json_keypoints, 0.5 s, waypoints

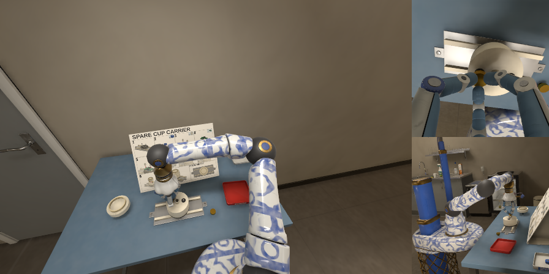R 376 239 101, 0 1 -100, -30 -96 -1, 13, tips 0 -13 143, 12 7 144, -15 5 145. Base. Camera 25 139 678, 79 -11 -60, -14 -99 0
{"arm": {"points": [376.4, 238.3, 220.8, 381.2, 254.8, 101.0, 371.6, 223.7, 100.7], "thumb": [0.0, -13.2, 143.4], "index": [11.7, 7.2, 144.0], "middle": [-15.0, 5.2, 144.6]}, "base": [0.0, 0.0, 0.000]}

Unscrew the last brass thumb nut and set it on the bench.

{"arm": {"points": [376.4, 238.7, 218.4, 382.4, 267.0, 98.5, 371.0, 211.6, 98.3], "thumb": [0.0, -26.4, 146.9], "index": [22.7, 13.2, 147.0], "middle": [-22.2, 13.2, 146.5]}, "base": [0.1, -0.2, 0.000]}
